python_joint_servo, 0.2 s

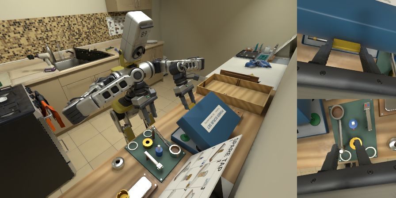R joints 98 47 -69 116 -90 102 -120, 426 -169 199, 34 5 -94, 14 -99 0, 35. L joints 98 28 -79 110 73 -100 84, 467 74 170, 49 4 -87, 9 -100 0, 60. Torso joints 352. Base. Camera 810 -479 622, -66 52 -55, 65 76 -6
right.servo_j([1.717, 0.828, -1.204, 2.032, -1.579, 1.780, -2.093])
right.gripper.move(0.035)
left.servo_j([1.718, 0.485, -1.372, 1.925, 1.269, -1.743, 1.464])
left.gripper.move(0.060)
torso.move(0.352)
base.move(0.000, 0.000, 0.000)

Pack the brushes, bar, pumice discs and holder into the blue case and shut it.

right.servo_j([1.716, 0.827, -1.205, 2.034, -1.580, 1.780, -2.092])
left.servo_j([1.642, 0.501, -1.406, 1.988, 1.266, -1.720, 1.522])
left.gripper.move(0.054)
